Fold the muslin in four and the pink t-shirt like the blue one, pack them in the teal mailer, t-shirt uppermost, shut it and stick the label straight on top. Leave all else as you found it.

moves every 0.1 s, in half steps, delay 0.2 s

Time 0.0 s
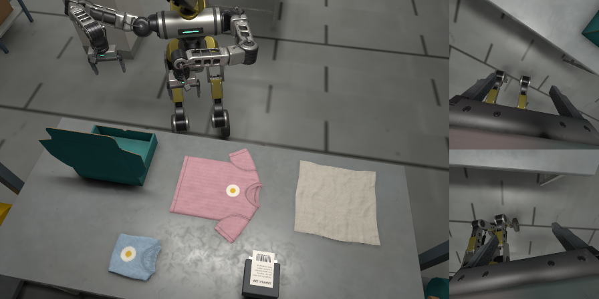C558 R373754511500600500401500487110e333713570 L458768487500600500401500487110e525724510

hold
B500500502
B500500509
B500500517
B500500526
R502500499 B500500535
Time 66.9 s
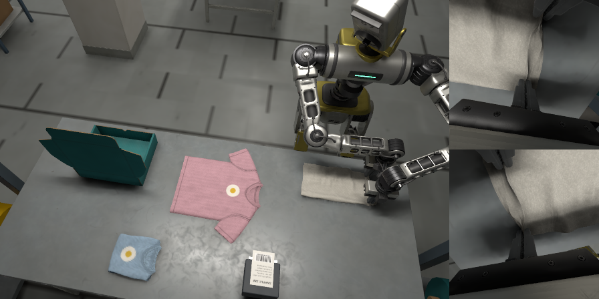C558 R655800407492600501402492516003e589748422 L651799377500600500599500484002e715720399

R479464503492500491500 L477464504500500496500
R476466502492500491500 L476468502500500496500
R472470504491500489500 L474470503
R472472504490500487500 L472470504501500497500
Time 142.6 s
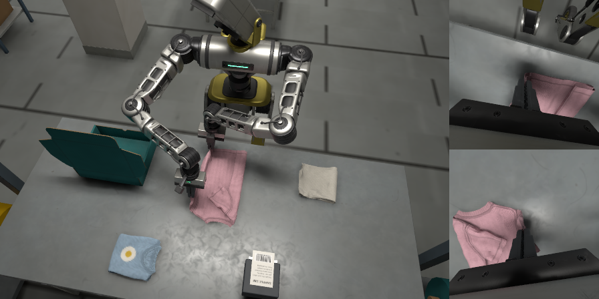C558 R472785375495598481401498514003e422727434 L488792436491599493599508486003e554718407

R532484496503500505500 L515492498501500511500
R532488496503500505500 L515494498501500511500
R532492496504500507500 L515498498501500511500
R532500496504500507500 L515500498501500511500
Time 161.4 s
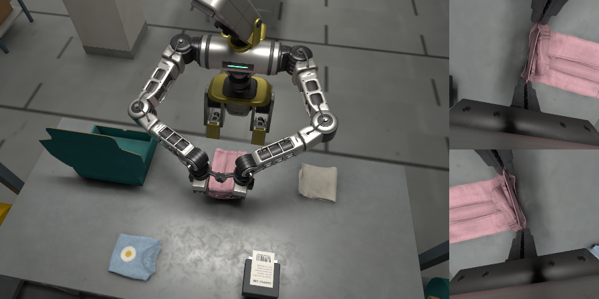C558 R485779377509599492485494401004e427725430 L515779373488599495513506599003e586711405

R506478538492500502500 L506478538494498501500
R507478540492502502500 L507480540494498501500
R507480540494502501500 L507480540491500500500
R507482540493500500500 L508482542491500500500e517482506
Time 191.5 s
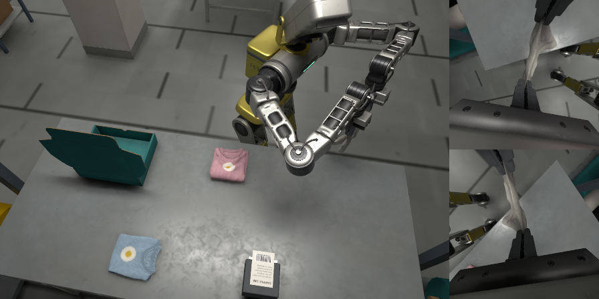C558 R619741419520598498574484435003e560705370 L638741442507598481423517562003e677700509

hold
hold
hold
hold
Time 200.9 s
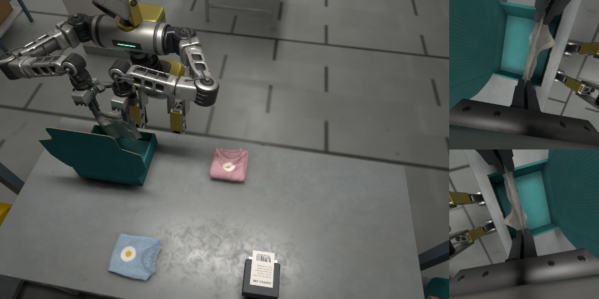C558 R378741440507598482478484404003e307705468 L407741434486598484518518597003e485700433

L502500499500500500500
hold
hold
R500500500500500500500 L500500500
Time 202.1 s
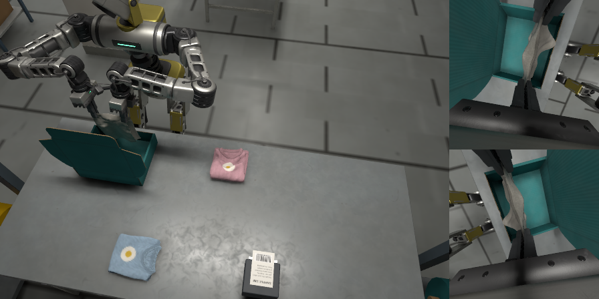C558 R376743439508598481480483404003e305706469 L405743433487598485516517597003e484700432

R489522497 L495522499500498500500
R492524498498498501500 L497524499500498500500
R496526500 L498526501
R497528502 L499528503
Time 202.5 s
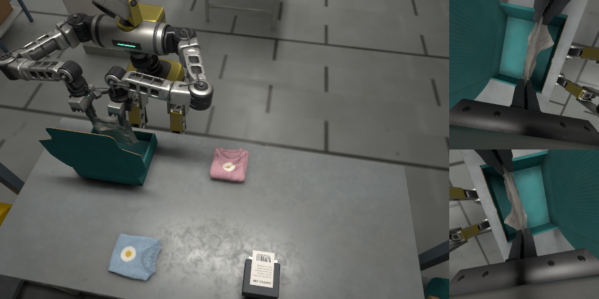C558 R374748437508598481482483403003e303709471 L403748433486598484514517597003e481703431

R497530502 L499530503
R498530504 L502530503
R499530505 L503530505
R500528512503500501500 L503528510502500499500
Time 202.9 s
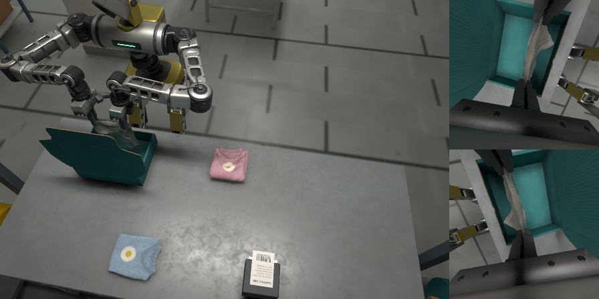C558 R373754438508598481482483403003e302712472 L402754433487598484514517597003e481707431

R501526518 L504526516
R501524522503500501500 L504524523503500498500
R501524527503500501500 L504524528
R502524524504500500500 L505524525504500500500
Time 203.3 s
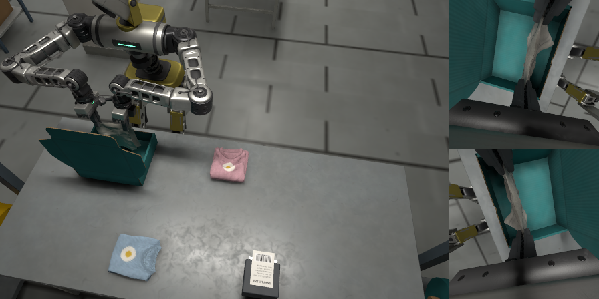C558 R374759441508598482482484403003e302715473 L403759436487598485514517598003e481709431

R502522520 L505522518
R500520509 L505520509
R498518501 L503520501
R497520495 L501518495
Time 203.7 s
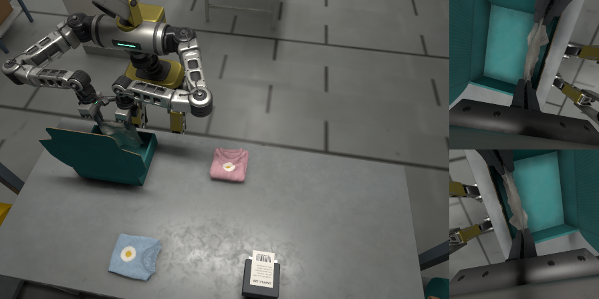C558 R374764445508598484483486403003e301718474 L403764440487598488514514598003e481712431

R497520490 L500520491
R497520486498500501500 L498522485497500499500
R495522480496500500500 L500522479496500500500
R494524473494500501500 L499524473494500501500
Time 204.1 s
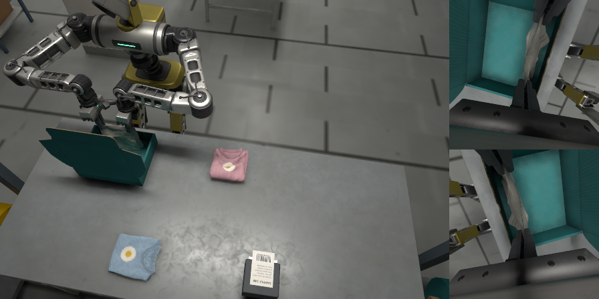C558 R374768444508598484483486403003e301720475 L403768439487598488514514598003e481714432

R495526471494502501500 L498526469493500500500
R496526468494502501500 L497526467493500500500
R494526469494500501500 L498526469494500501500e498502501
R495526471492500502500 L498526471494500501500e503504501
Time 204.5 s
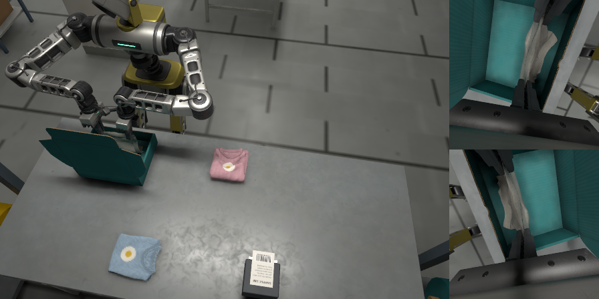C558 R373774437508598479482481403003e302723475 L402774432487598483514519597003e481717432

R495526471492502502500 L497524470493498500500
R495524471492502502500 L498526471493498500500
R494524473494500501500 L499524473494500501500
R495526475494500501500 L499524473492500502500
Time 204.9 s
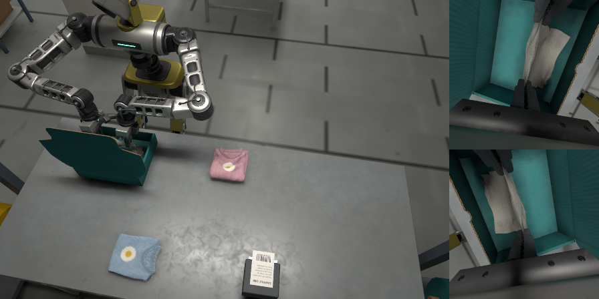C558 R372779431507597475482477405003e303724475 L402779427486597479513523596003e481718432

R495526475492502502500 L499524473491498500500
R494524473492502502500 L497526474493500500500
R495524475494500501500 L498524476494500501500
R496524477494500501500e507506496 L499524478494498501500
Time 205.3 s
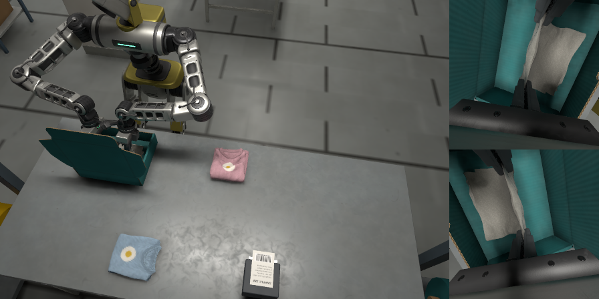C558 R371784425506595469481471406003e304728474 L401785420485595473513529595003e480721432

R496522477494502501500e507506496 L501522477493498500500
R496520477494502501500e507506496 L499522478493500500500
R495522480492502502500 L497522479494500501500
R496522481 L498522480494500501500
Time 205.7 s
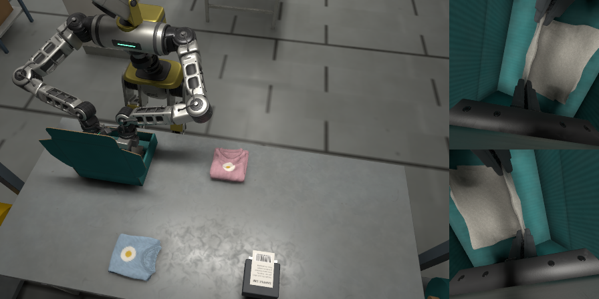C558 R371789421505594466481467407003e305729474 L400789416485594469512533594003e479723433

R496522481494500501500 L499522482494500501500
R497520483494500501500 L499520482494500501500
R496520484495500503500 L500520484494500501500
R496518484495502503500 L500518484494498501500
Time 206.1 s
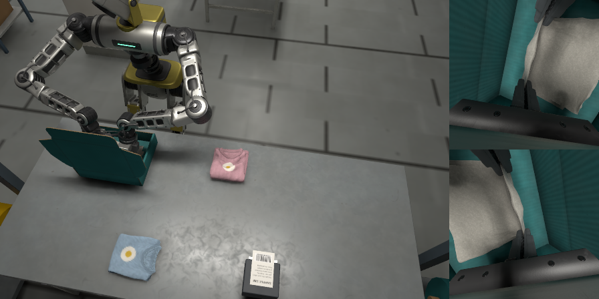C558 R370794417504592462481463409003e306731474 L400793412484592465511537592003e479726433

R498518488496502500500 L501518486496498500500
R499512494 L500512491497500499500
hold
R499500498
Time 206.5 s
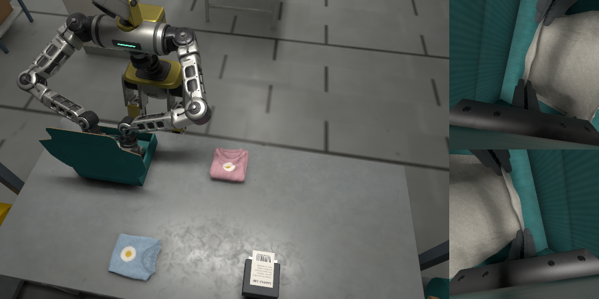C558 R370797414503591458481460410003e308733474 L399797409484591461510540591003e478728434

L503500501
R499500498498500501505 L503500501500500500510
R499498498 L502498499498500501505
R499496498498500501505 L501494497497500499509
R500494496498500501500 L501494495497500499500
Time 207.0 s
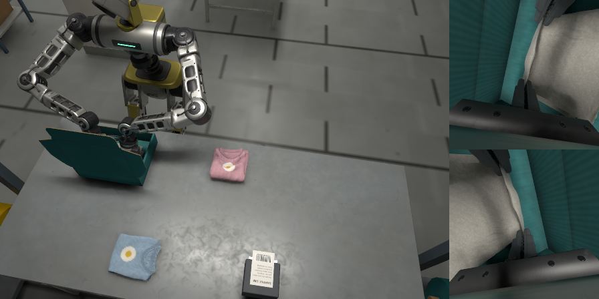C558 R370797414503591458481459411007e308733474 L399797409484591461510541591003e478728434

R499494494497500502506 L500494491496498500515
R500496491 L500496491
R500498491496500500500 L498498492498500501500
R498500488496500500500 L498500488497500502500
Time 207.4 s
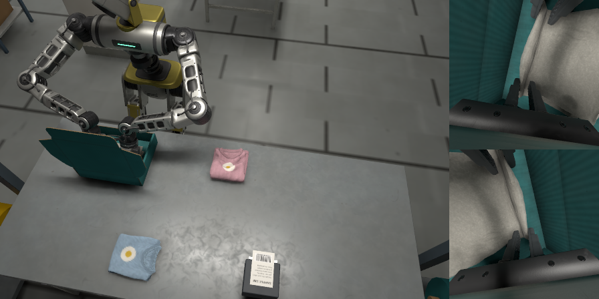C558 R369796413502590456481458411018e308733473 L400796408484590459510543590018e478728434

R497500486496500500500 L498500485496500500500
R498500485496500500500 L498502488496500500500
R498500488 L498500488496500500500
R500490496 L500490496
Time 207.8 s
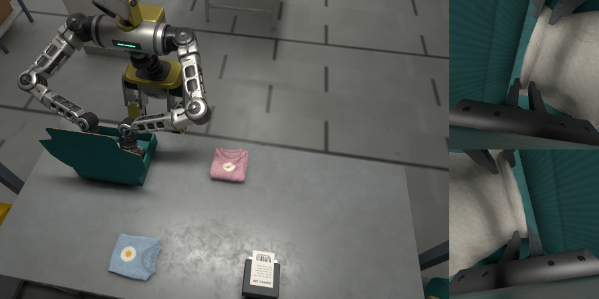C558 R369796410502588453481454413018e308733473 L399796405484589457510545589018e477728434

R500478504502500499503 L500478504503500501503e501480495
R502466512504500500500 L502466512504500500500e506474494
R502458515504500500503 L502458515506500499500
R503456517508500498500 L503456517508500498500
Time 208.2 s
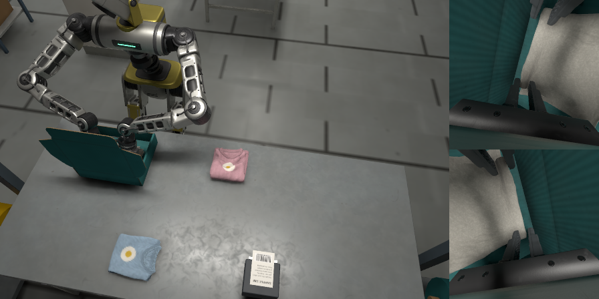C558 R369794409502588453481454413019e308732473 L399794405483588456509546588019e478726433

R502458520511498499500 L504456519511502499503
R503458521513498499500 L503458521512502498500
R503456521513498499504 L503456521512502498500
R503454521512500498500 L504456523512502498500
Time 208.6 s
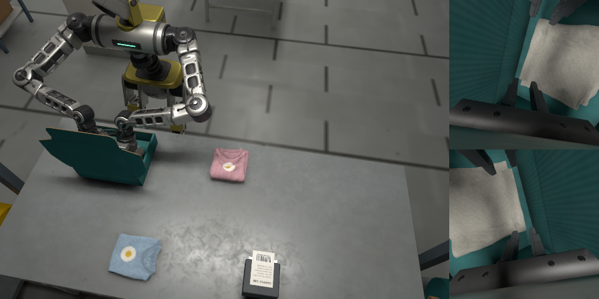C558 R369785413503591458481459411022e306727473 L400785408484591462510540591024e479721432

R504454523512500498500 L504454523512500498504
R505452525513498499500e496468493 L503452526514500497500
R504450528514498497504 L502450529514502497500
R503448530514498497500 L502446529513502499500
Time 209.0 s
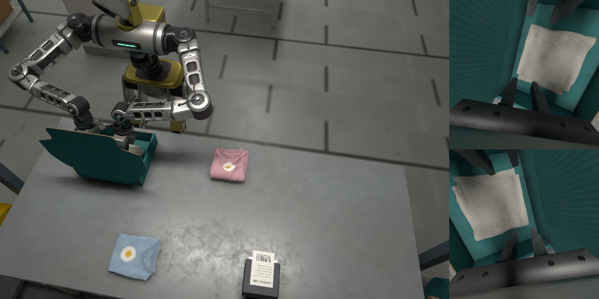C558 R370775418504594467481468407026e305723472 L400775413485594470512532594028e480716432

R504450528512498498500 L504450528512502498500
R503468517507500500500 L503468517
R501490506 L501490506502500499503
Le500494500
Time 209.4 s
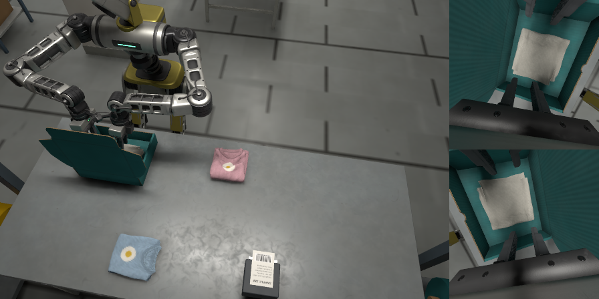C558 R371763424507597477483478404030e304716471 L401763420487597481514521597028e481711431

hold
hold
hold
hold
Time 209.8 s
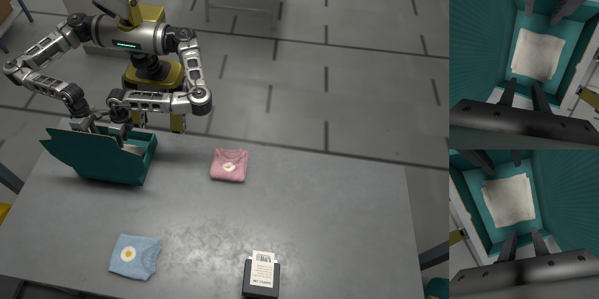C558 R371762425506597477482479404030e304715471 L401762420487597481514521597031e481710431

B500500501
B500500509
B500500522
B500500538
R502500499 L502500499 B500500552
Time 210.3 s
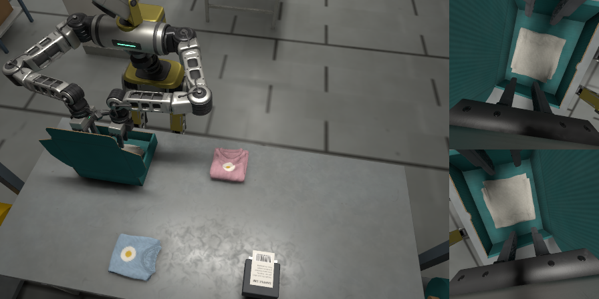C558 R373763424507597478484479404030e306716468 L403762420487597480512521597031e483710433

B500500562
R503500501 B500500568
B500500571
L501500502 B500500569
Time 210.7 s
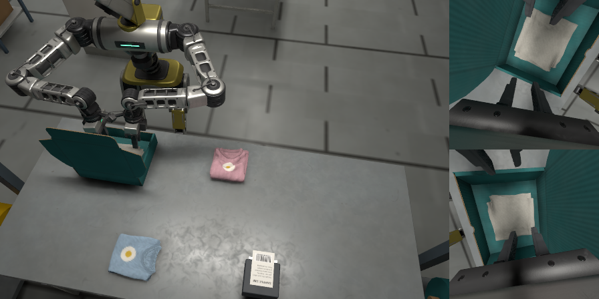C558 R390763419510597479500479402030e318716450 L421763420491597479496521598031e499710448

B500500562
L500500500 B500500551
B500500539
B500500524
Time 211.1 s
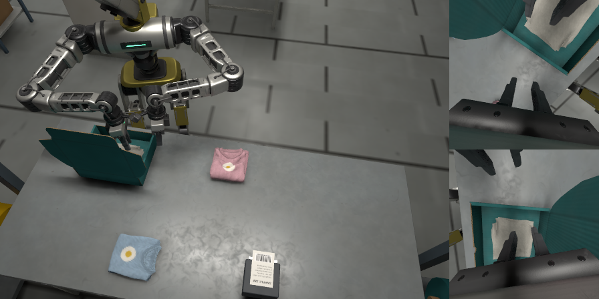C558 R412763417514597481519479404030e334716434 L442763424495597477477521595031e512710466

R497500499 L497500499
B500500501
R497500499 B500500501
B500500504
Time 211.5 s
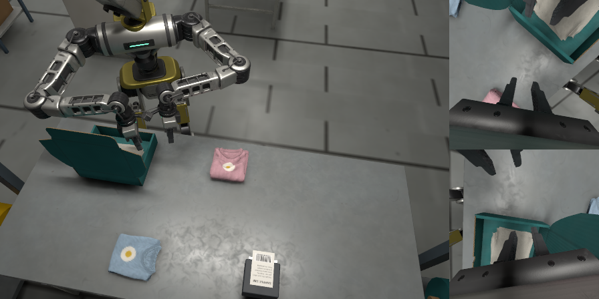C558 R418763417515597482525479405030e338716431 L448763426496597477471521593031e515710470

B500500506
B500500508
B500500510
B500500511
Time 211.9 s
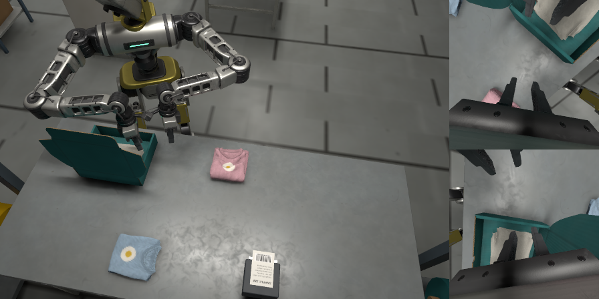C558 R419763418515597482526479406030e340716429 L449763426497597477470521593031e515710471

B500500512
B500500513
B500500514
B500500515
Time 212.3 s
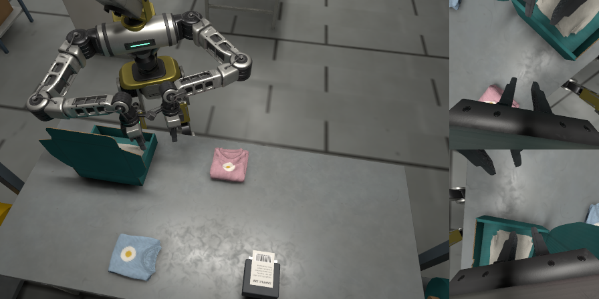C558 R423763418516597483529479407030e343716427 L452762428497597477467521592031e517710475

B500500516
B500500517
B500500518
B500500518
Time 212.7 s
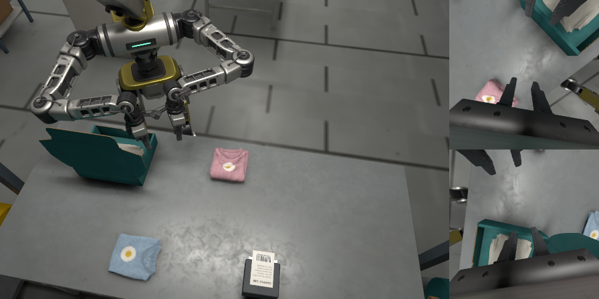C558 R428763419517597484534479408030e348716424 L457762430499597477462521590031e520710480

B500500517
B500500517
B500500517
B500500517
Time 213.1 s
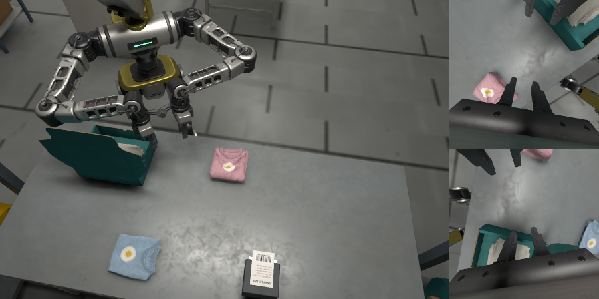C558 R434763420517597485538479410030e354716421 L462762432500597477458521588031e522710486

B500500517
B500500516
B500500515
B500500514
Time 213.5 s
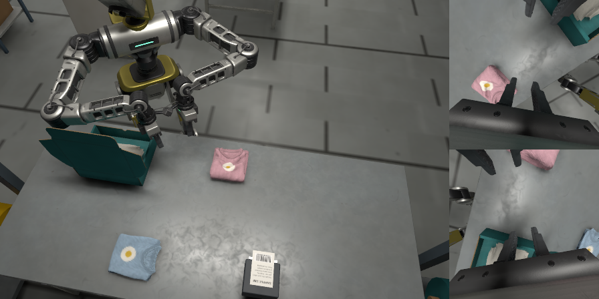C558 R439763421518597486543479412030e359716418 L467762435501597477453521586031e524710492

B500500513
B500500511
B500500510
B500500509
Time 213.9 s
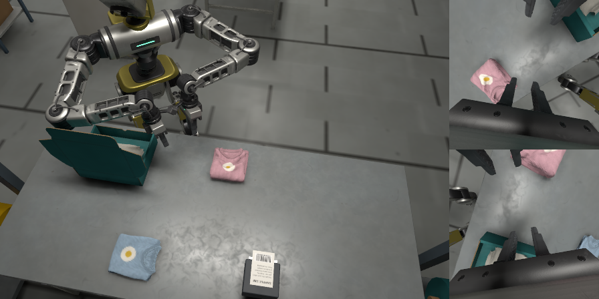C558 R443763422519597486546479414030e362716416 L470763437502597477450521584031e525710496

B500500507
B500500505
B500500504
hold
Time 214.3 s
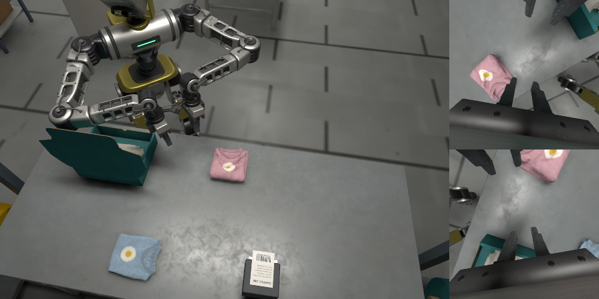C558 R446763423519597487549479415030e366716415 L472763439502597477448521583031e526710499

hold
B500500501
hold
B500500502
B500500502
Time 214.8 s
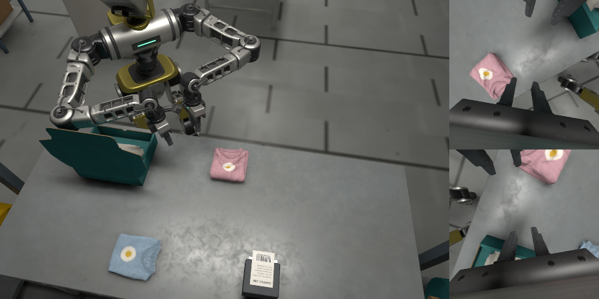C558 R447763423519597487549479416030e366716415 L473762439503597477447521582031e526710500

B500500503
B500500503
B500500504
B500500505
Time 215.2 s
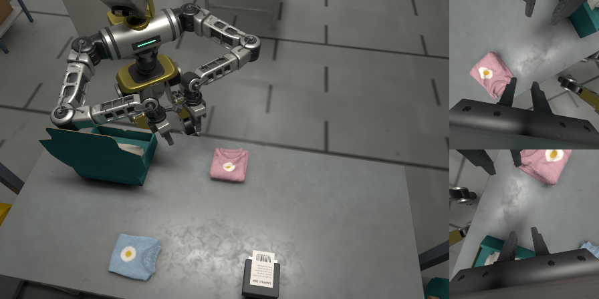C558 R448763424519597487550479416030e367716414 L474762440503597477447521582031e526710501

B500500505
B500500505
B500500506
B500500507
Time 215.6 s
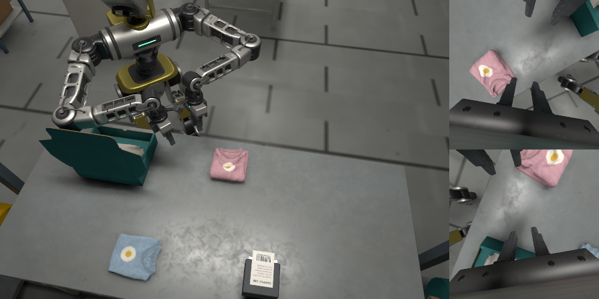C558 R449763424520597487551479417030e369716414 L475762441503597477445521581031e527710502

B500500507
B500500507
B500500508
B500500508
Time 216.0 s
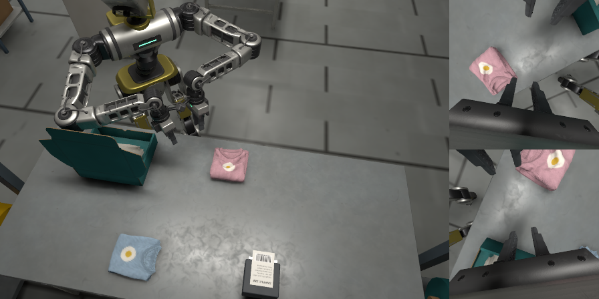C558 R451763425520597488553479418030e371716413 L477763442504597477444521580031e527710505

B500500508
B500500508
B500500509
B500500509
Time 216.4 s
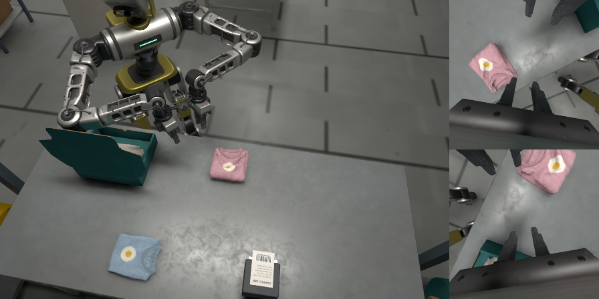C558 R453763426520597488554479419030e373716412 L478763443504597477442521579031e527710507

B500500509
B500500509
B500500509
B500500509
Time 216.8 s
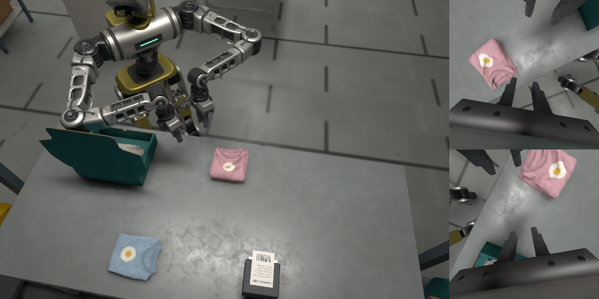C558 R456763427520597489557479421030e377716411 L481762446505597477440521577031e528710511

B500500509
B500500509
B500500508
B500500508
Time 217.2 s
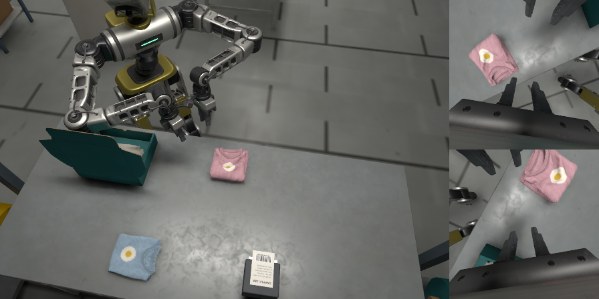C558 R459763428521597489559479422030e380716410 L483762447505597477438521575031e528710513

B500500508
B500500508
B500500508
B500500508
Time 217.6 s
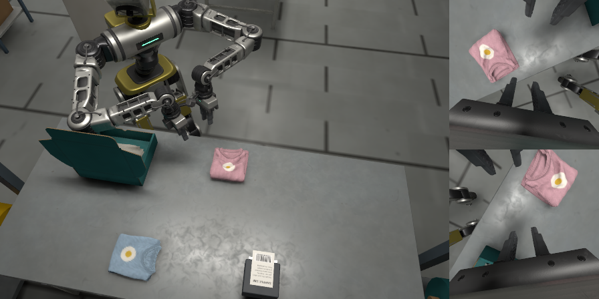C558 R461763429521597490561479423030e383716409 L485762449506597477436521574031e529710516

B500500507
B500500507
B500500506
B500500506
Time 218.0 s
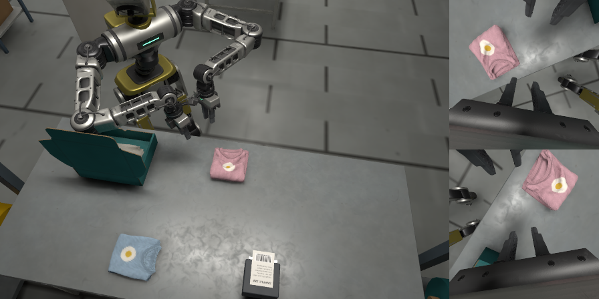C558 R464763431521597490563479425030e386716409 L487762451506597478434521572031e529710519

B500500505
B500500505
B500500504
B500500504
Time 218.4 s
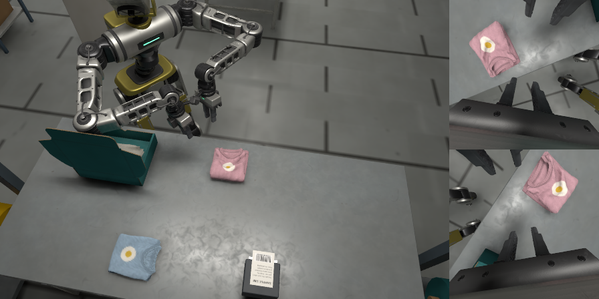C558 R465763432521597491564479426030e388716408 L488762452507597478433521571031e529710521

B500500503
B500500502
B500500502
hold
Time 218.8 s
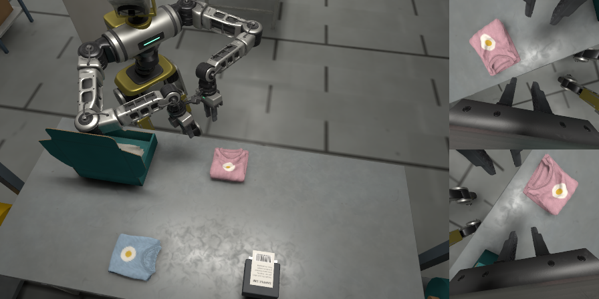C558 R466763432521597491565479427030e389716408 L489762453507597478432521570031e529710522

hold
hold
B500500501
B500500502
hold
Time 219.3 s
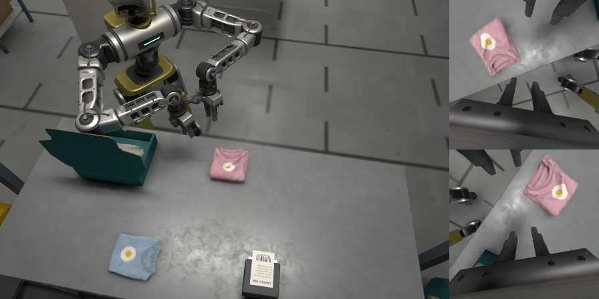C558 R467763432522597491565479427030e389716408 L489762453507597478432521570031e529710523

hold
hold
R514504501503510501503 L525504491501510502500
R531506501503522501506 L548506479503522501505
R538510502504526502500 L558510476504526502500
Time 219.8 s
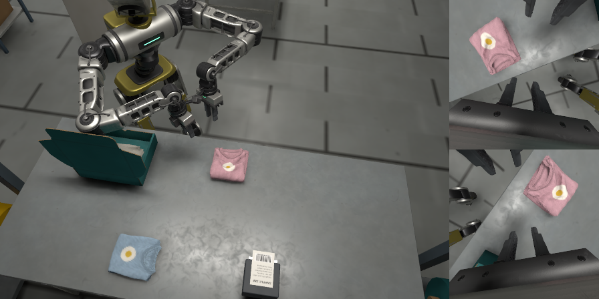C558 R467763433521597491565479427030e391716408 L490763453507597478432521571031e529710524

R533512502504524502500 L555512475504526502503
R531514501503524501500 L551514476504526502500
R532516500503526501505 L546516476503526501503
R531518501503526501500 L543518478503526501500
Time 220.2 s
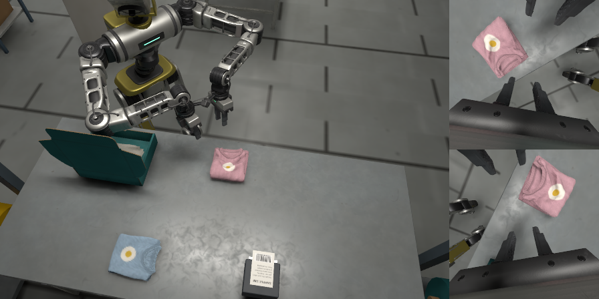C558 R475765433518598490550482415036e399717411 L502765448501598480447518583038e530711525

R529518502503524501503 L539518480501526502503
R527520503504524502500 L535518480501526502500
R527520503505526501500 L530520480504526502500
R527522503504524500500 L526522481504524500500
